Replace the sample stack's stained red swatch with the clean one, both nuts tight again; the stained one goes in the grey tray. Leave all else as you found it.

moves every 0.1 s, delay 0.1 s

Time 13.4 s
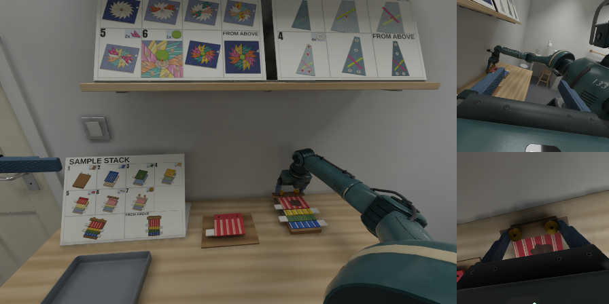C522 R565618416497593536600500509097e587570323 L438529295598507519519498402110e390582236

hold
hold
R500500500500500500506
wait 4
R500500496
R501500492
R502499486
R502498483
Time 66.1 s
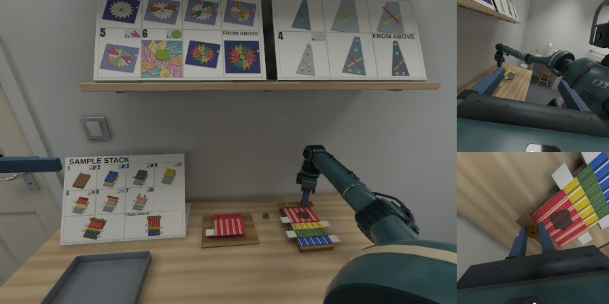C523 R576619399500600500459500409025e585573324 L438529295598507519519498402110e390582235

R499500500500477500494
R499499500500456501500
R500499500500447501500
R500499500500445501500e505491500
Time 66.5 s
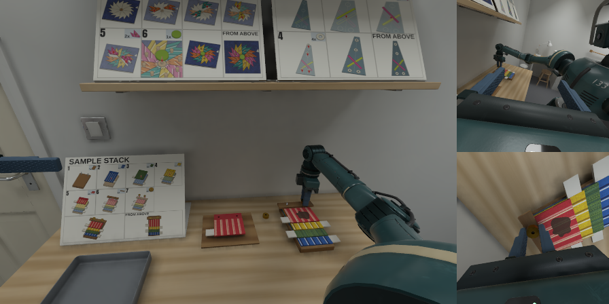C523 R576619399500600500503500400025e585572324 L438529295598507519519498402110e390582236

R500499500500445501500
R500499500500445502500
R500499500500444502500
R500499500501445501500
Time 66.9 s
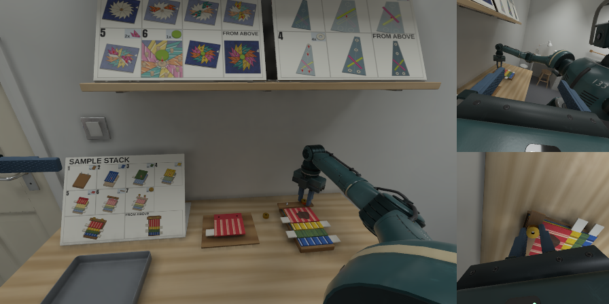C523 R576619399500600500577500436025e587569324 L438529295598507519519498402110e390582235

R500499500501446501500
R500499500500445501500
R500499500500445501500
R500499500500445501500
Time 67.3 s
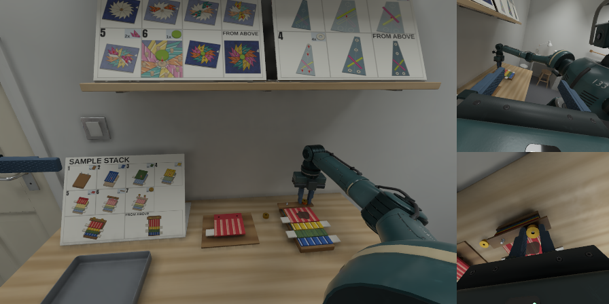C523 R576619399500600500599500513025e587568324 L438529295598507519519498402110e390582235

R501499500500445502500
R501499500500445502500
R500499500500445501500
R500499500500445501500
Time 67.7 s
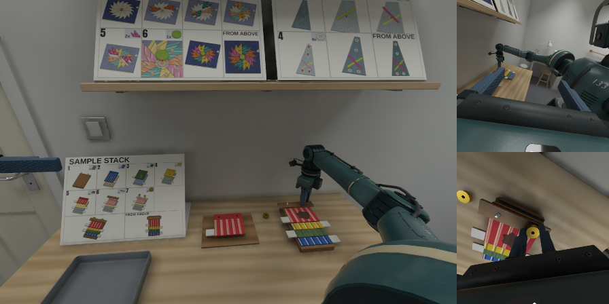C523 R576619399500600500557500582025e588567324 L438529295598507519519498402110e390582236

R500499500500444501500
R500499500500445501500
R500499500500445501500
R500499500500448501500
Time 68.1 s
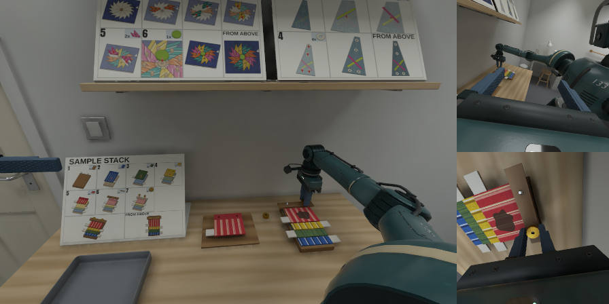C523 R576619399500600500476500597025e588566324 L438529295598507519519498402110e390582236

R500499500501461501500
R500499500501475501500
R500499500500488501500
hold
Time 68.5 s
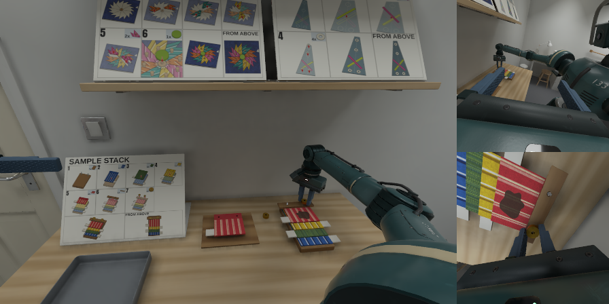C523 R576619398500600500431500572025e589566324 L438529295598507519519498402110e390582235

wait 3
R500498500
hold
hold
R500498500500507500510
R500498500500518499509e501497500
